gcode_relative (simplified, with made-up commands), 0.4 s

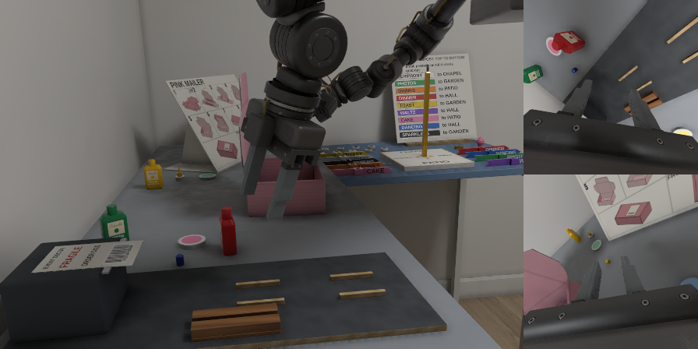R 566 -302 136, 87 17 -47, 0 -94 -34, 32. L 459 368 128, 33 -3 -95, -72 64 -27, 58. Base. Camera 298 918 305, 27 -93 -25, -96 -27 -5

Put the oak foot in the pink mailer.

T2 G91 G1 X8.3 Y109.7 Z-1.7 A15.1 B4.4 C-22.4 S57.6
